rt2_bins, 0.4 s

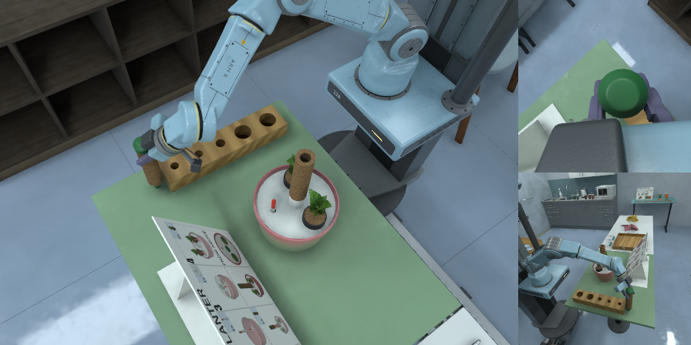R 791 -50 163, 61 -37 -70, -51 -86 0, 39. Camera 882 530 1011, -30 -41 -86, -83 56 2

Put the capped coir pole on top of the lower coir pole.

0 123 134 186 128 128 130 148
